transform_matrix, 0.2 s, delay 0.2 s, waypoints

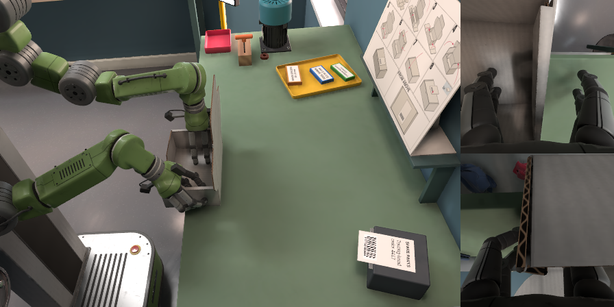R 513 -71 848, 59 0 -81, 0 100 0, 5, tips 18 -12 143, 18 9 142, -18 8 142, -18 -12 143. L 510 154 841, 1 7 -100, 0 100 7, 126, tips 19 74 147, 18 -74 147, -18 -74 147, -18 74 147. Base. Camera 654 -668 1633, -5 69 -72, 100 -1 -8
right matrix: -0.807 0.000 0.590 0.513 0.001 1.000 0.000 -0.071 -0.590 0.001 -0.807 0.848; gripper: 0.005; thumb: 0.018 -0.012 0.143; index: 0.018 0.009 0.142; middle: -0.018 0.008 0.142; ring: -0.018 -0.012 0.143
left matrix: -1.000 0.000 0.011 0.510 0.001 0.997 0.075 0.154 -0.011 0.075 -0.997 0.841; gripper: 0.126; thumb: 0.019 0.074 0.147; index: 0.018 -0.074 0.147; middle: -0.018 -0.074 0.147; ring: -0.018 0.074 0.147
base: 0.000 0.000 0.000

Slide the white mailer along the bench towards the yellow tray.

right matrix: -0.809 -0.001 0.588 0.519 -0.001 1.000 0.000 -0.070 -0.588 -0.001 -0.809 0.850; gripper: 0.000; thumb: 0.018 -0.009 0.142; index: 0.018 0.001 0.138; middle: -0.018 0.000 0.138; ring: -0.018 -0.002 0.138
left matrix: -0.983 -0.007 0.185 0.510 0.015 0.993 0.119 0.154 -0.184 0.119 -0.976 0.861; gripper: 0.120; index: 0.018 -0.062 0.151; middle: -0.018 -0.073 0.147; ring: -0.018 0.073 0.146
